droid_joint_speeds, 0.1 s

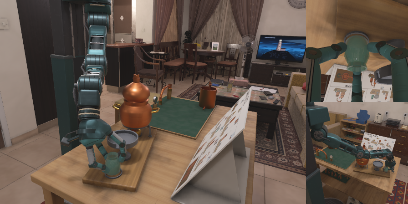R joints 52 53 40 -2 -60 -136, 509 -436 63, 34 23 -91, -8 97 21, 43, tips 0 -30 152, 26 15 153, -26 15 152. Torso joints 595. Base. Camera 859 -862 453, -42 84 -33, 89 46 4

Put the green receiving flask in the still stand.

[-0.01, 0.04, -0.16, -0.01, 0.13, 0.01, 0.81, 0.000, 0.000, 0.000, 0.000, 0.000, 0.000, -0.004, 0.000, 0.009, 0.000, 0.000, 0.000, 0.00]
